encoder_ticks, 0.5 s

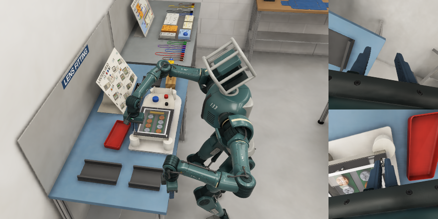R joints 106 11 -109 69 -71 80 -20, 548 -42 135, 4 0 -100, 96 -28 4, 8. L joints 125 78 -115 105 99 -97 23, 399 415 174, 1 -1 -100, 5 100 -1, 50. Torso joints 377. Base. Camera 497 1135 1364, -8 -73 -68, -99 13 -2
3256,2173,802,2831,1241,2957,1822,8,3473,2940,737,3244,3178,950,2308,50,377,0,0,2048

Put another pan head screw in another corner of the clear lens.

3263,2181,784,2888,1196,2913,1873,0,3473,2940,737,3244,3178,950,2308,50,377,0,0,2048
